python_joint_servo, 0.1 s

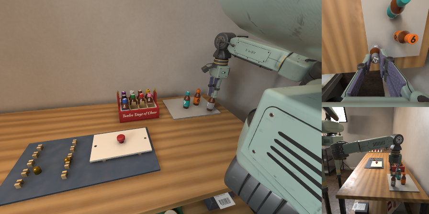R joints 70 105 -81 87 -75 99 -65, 724 -226 113, -1 0 -100, 100 -9 -1, 20. Torso joints 618. Base. Camera 131 222 418, 83 -24 -50, -26 -97 3
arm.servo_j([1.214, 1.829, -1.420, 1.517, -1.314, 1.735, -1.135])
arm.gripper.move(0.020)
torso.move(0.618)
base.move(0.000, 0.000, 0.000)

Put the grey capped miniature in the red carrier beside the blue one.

arm.servo_j([1.170, 1.866, -1.393, 1.533, -1.275, 1.756, -1.061])
arm.gripper.move(0.010)
